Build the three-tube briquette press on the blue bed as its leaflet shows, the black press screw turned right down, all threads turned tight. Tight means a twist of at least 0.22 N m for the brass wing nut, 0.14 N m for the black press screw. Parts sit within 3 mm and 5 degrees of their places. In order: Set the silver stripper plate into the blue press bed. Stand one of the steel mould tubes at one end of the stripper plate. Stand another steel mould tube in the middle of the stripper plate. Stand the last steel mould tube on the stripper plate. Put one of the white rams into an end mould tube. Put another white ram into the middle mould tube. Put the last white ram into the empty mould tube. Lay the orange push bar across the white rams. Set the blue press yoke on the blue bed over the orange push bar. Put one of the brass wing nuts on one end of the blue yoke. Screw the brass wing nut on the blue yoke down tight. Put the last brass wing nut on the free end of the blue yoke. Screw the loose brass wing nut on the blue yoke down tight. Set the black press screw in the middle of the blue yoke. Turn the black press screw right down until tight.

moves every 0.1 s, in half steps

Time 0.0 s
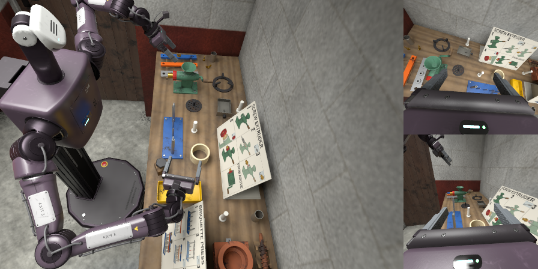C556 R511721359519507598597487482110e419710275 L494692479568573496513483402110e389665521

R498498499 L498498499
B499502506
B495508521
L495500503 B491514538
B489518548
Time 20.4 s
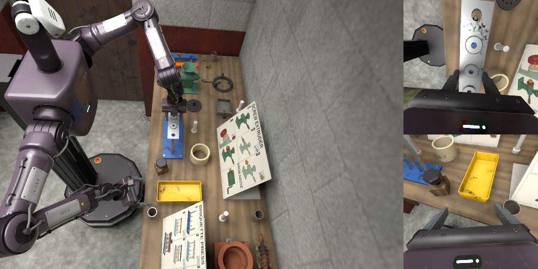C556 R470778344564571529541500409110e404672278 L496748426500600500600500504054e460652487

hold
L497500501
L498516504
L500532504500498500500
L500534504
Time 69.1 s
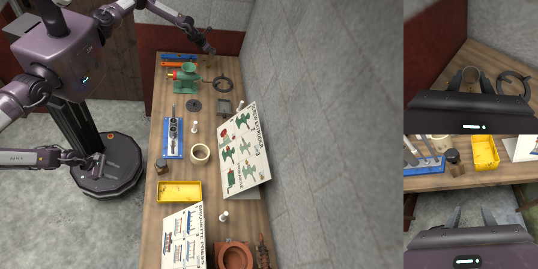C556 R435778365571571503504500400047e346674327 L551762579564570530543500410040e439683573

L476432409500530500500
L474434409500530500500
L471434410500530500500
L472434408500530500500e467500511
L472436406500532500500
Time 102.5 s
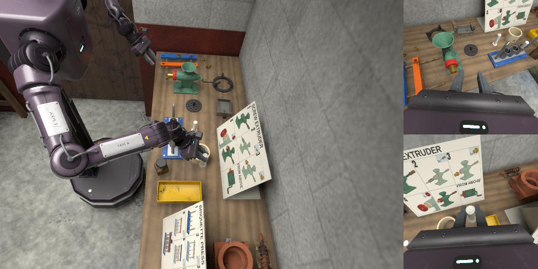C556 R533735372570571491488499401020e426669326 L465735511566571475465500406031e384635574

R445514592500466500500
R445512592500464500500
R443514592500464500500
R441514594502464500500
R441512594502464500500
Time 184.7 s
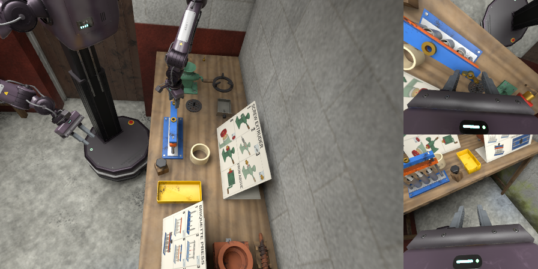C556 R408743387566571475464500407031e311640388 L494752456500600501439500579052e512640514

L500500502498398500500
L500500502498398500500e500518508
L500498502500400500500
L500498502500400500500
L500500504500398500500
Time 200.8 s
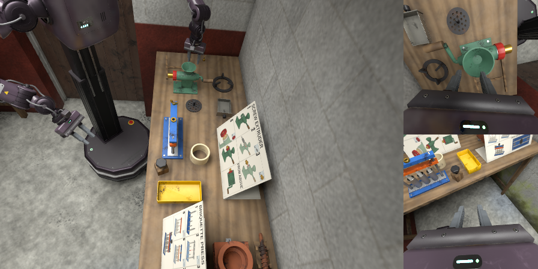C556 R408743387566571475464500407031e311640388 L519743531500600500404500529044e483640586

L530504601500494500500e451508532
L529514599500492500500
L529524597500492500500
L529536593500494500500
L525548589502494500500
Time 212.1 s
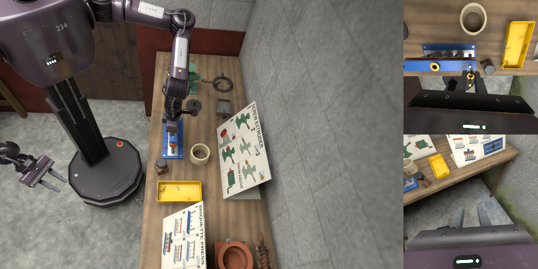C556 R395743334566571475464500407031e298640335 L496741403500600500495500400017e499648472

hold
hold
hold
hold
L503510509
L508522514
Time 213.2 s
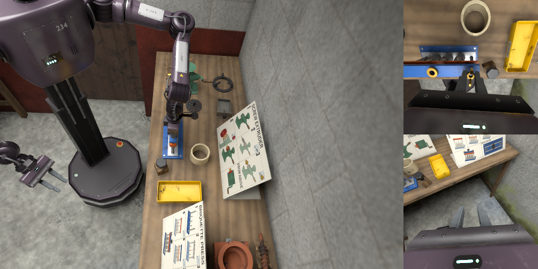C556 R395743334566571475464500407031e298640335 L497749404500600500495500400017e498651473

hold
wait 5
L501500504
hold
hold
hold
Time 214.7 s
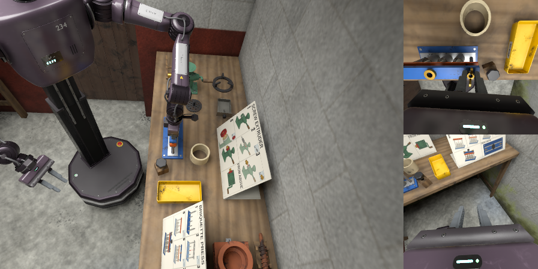C556 R395743334566571475464500407031e298640335 L497751404500600500495500400017e498652471

hold
hold
hold
hold
L497502500
L496494501
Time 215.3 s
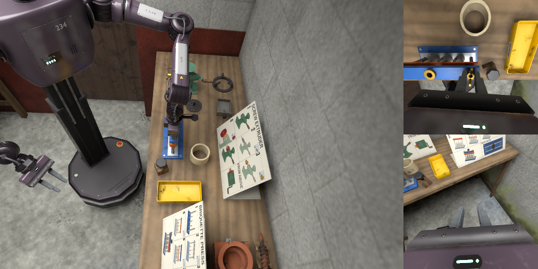C556 R395743334566571475464500407031e298640335 L497751404500600500495500400017e498652471

L496492501
hold
hold
hold
hold
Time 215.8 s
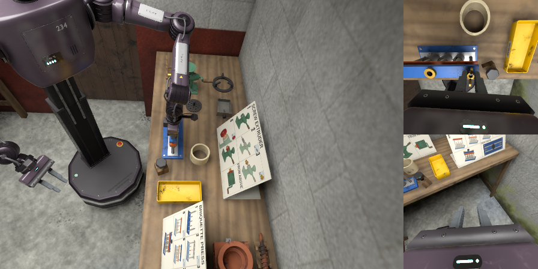C556 R395743334566571475464500407031e298640335 L497750404500600500495500400017e498652472

hold
L499506501
L497510503
L498508504499500499500
L498506504
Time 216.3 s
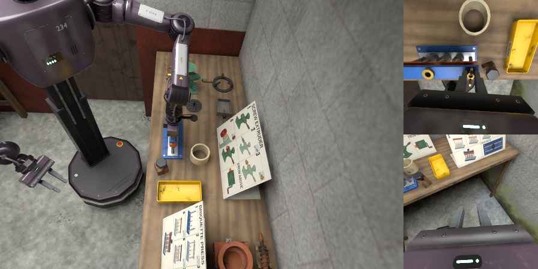C556 R395743334566571475464500407031e298640335 L497752403500600499495499400017e498653472

L500504506
hold
hold
hold
hold
L498502504501544501500
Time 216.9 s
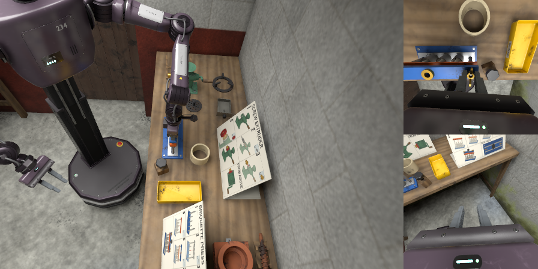C556 R395743334566571475464500407031e298640335 L497752403500600499490499401017e498653472

L500502503501590501500
L500502503500604500500e503480483
L500502503501606499500
L500502503501606499500
L500502503500606500500
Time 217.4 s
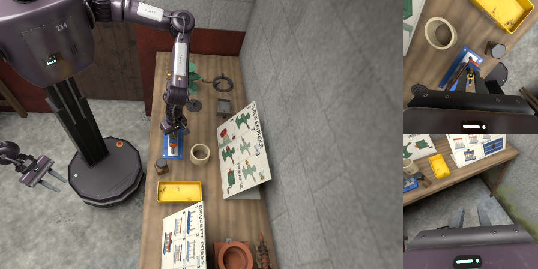C556 R395743334566571475464500407031e298640335 L497752403500600500411500454017e499648469

L500502503500606500500
L500502503500606500500
L500502503500604500500e501478483
L500502503499604499500
L500502503499606499500
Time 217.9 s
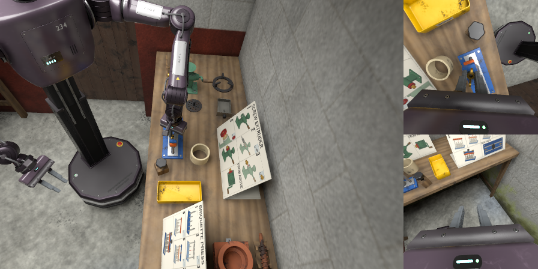C556 R395743334566571475464500407031e298640335 L497752403500600500414500551017e499642466

L500502503500606500500
L500502503501606499500
L500502503500598497500
L500502503500560500500
hold
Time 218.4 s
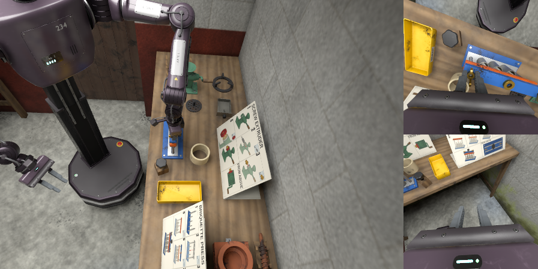C556 R395743334566571475464500407031e298640335 L497752403500600500474500597017e499638463

hold
hold
L500502503500500500535
hold
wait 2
L500500503
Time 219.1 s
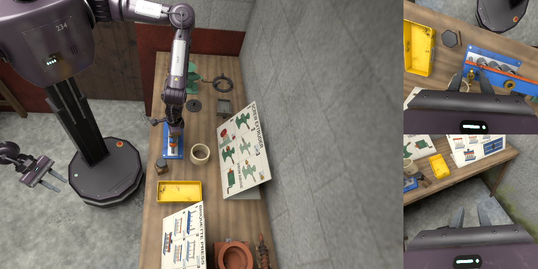C556 R395743334566571475464500407031e298640335 L497752403500600500474500597045e499638463

hold
hold
hold
L500498503500476500500
L500500503500436500500e500510503
L500500503500408500500
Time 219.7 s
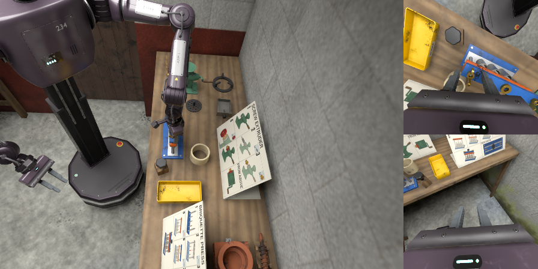C556 R395743334566571475464500407031e298640335 L497752403500600500453500588052e499639464

L501498501500400500500
L499500501499398499500
L499500501499400499500
L498498504499400501500
L500498503499398501500
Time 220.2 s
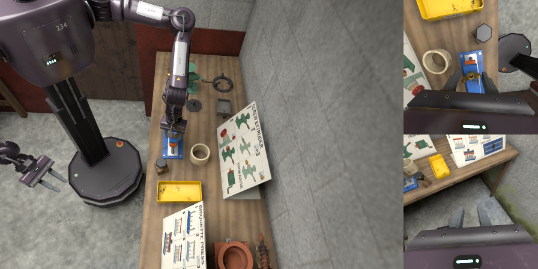C556 R395743334566571475464500407031e298640335 L497752403500600500401500510052e499645468

L500500503500398500500e499516501
L500500503500400500500
L499498501500400500500
L499500501500400500500
L500500503500398500500
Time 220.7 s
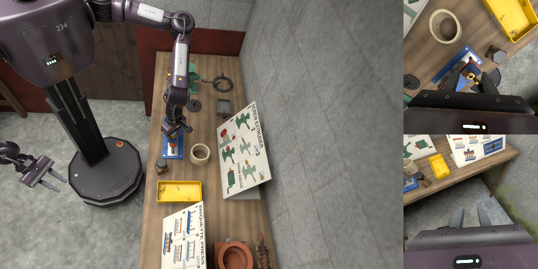C556 R395743334566571475464500407031e298640335 L497752403500600500436500423052e498650470

L500498503500398500500
L500498503500400500500e497514500
L499500501500400500500
L499500501500398500500
L498500504500398500500
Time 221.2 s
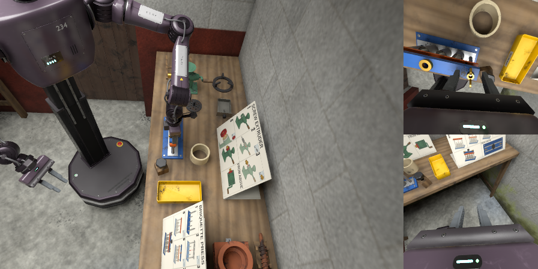C556 R395743334566571475464500407031e298640335 L497752403500600500529500404052e497655471

L498498504500400500500e497512503
L500498503500400500500
L499498501500398500500
L499500501499398501500
L500500503499400501500
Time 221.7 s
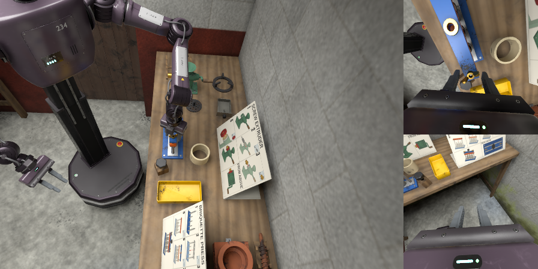C556 R395743334566571475464500407031e298640335 L497752403500600500596500470052e496659473

L500498503500400500500e500500497
L499498501500422500500e503490492
L499498501500464500500
hold
hold
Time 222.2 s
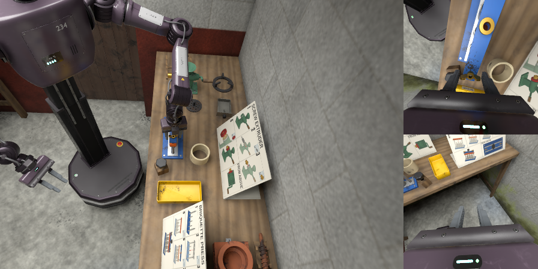C556 R395743334566571475464500407031e298640335 L497752403500600500597500525052e496659473

L499498501500500500460
L499498501500500500460
L500500503500500500460
L500500503500500500460
L500500503500500500490
L500500503500500500490
L500500503500500500490
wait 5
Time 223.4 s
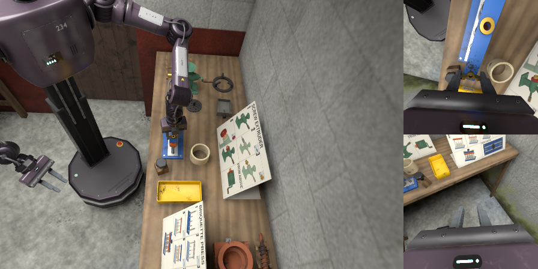C556 R395743334566571475464500407031e298640335 L497752403500600500597500525043e496659473

L500500503499544499500
L500500503499588499500
L500500503500600500500e505482490
L500500503500602500500
L500500503500602500500
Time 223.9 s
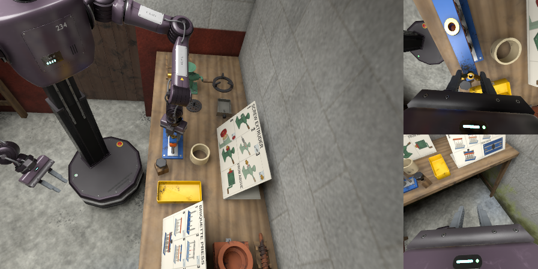C556 R395743334566571475464500407031e298640335 L497752403500600500593500463043e497656472

L500500503500602500500
L500500503499602499500
L500500503499602499500e505478487
L500500503499602499500
L500500503499602499500
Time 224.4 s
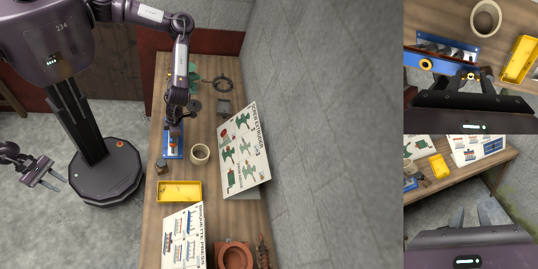C556 R395743334566571475464500407031e298640335 L497752403500600500520500402043e498651470

L500498503499602499500
L500498503499602499500
R500498503 L500498503499600499500
L500498503500600500500e502478485
L500498503500602500500
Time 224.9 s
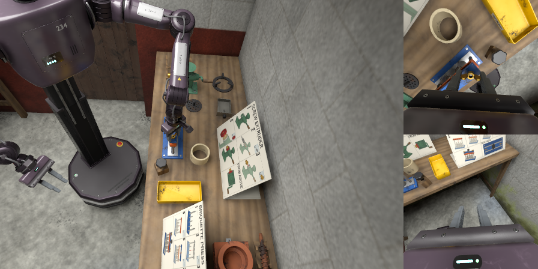C556 R395743334566571475464500407031e298640335 L497752403500600500423500436043e499646468

L500498503500602500500
L500498503500602500500
L500498503499602499500
L500498503499602499500e501478480
L500498503500602500500
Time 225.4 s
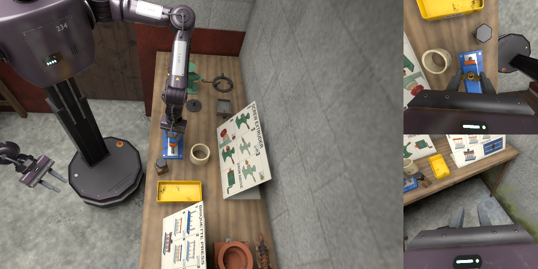C556 R395743334566571475464500407031e298640335 L497752403500600500404500529043e499640465

Re501502499 L500498503500602500500e499492490
L500498503499600499500
L500498503499600499500
L500498503500596497500
L500498503499558499500
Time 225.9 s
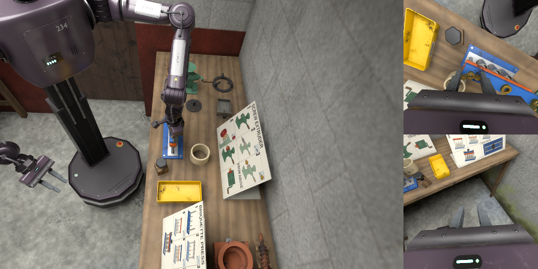C556 R395743334566571475464500407031e298640335 L497752403500600500469500595043e499636462

L500498503500520500500
hold
hold
L500498503500498500510
L500498503500498500509
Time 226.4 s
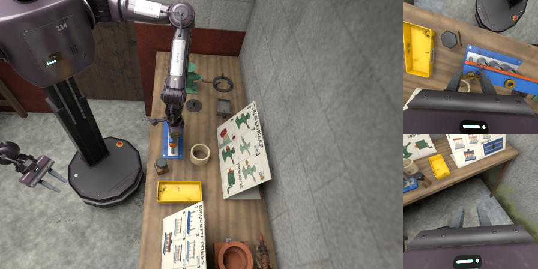C556 R395743334566571475464500407031e298640335 L497752403500600500477500597043e499636461

hold
hold
hold
hold
L500498503500494500500
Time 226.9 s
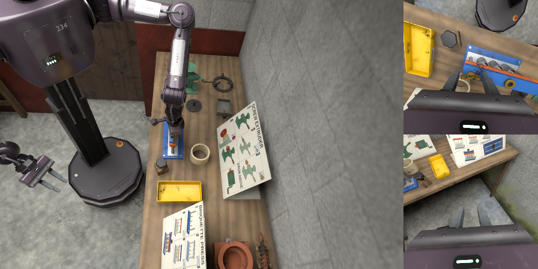C556 R395743334566571475464500407031e298640335 L497752403500600500476500597053e499636462

L500498503500458500500
L499500501499418499500
L498500504500402500500
L500500503499398501500
L500500503500398500500
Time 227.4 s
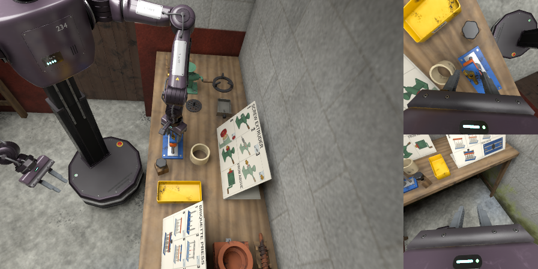C556 R395743334566571475464500407031e298640335 L497752403500600500413500549052e499641465

L498500504500400500500
L500498503499400499500
L499498501500398500500
L499498501500398500500e499516501
L500500503500398500500
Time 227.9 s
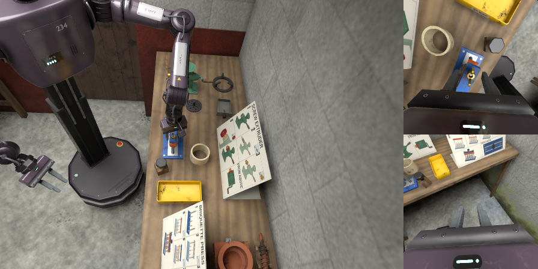C556 R395743334566571475464500407031e298640335 L497752403500600500411500455052e499647468

L500500503500400500500
L499500501500400500500
L499498501500398500500
L500498503499398499500e497516503
L498500504499400499500
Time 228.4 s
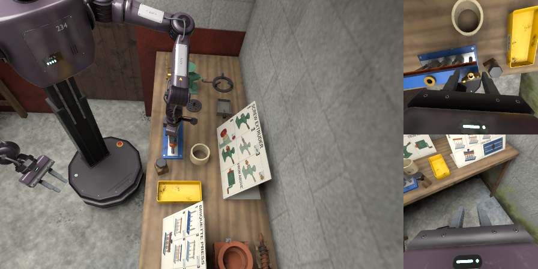C556 R395743334566571475464500407031e298640335 L497752403500600500488500401052e498652470

L499500501499400501500
L500500503499398501500
L500498503500398500500e497512500
L497498503500400500500
L499498501500398500500
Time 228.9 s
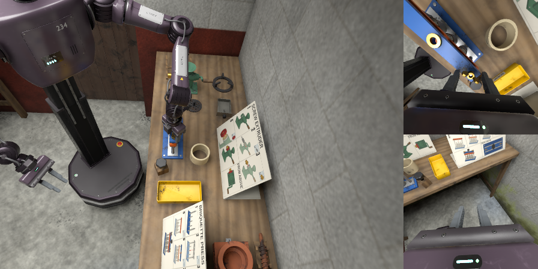C556 R395743334566571475464500407031e298640335 L497752403500600500576500435052e497656472

L500500503500398500500
L500500503499400501460
L500500503499400501460e497512500
L500498503500406500460e500502494
L499498501500442500500
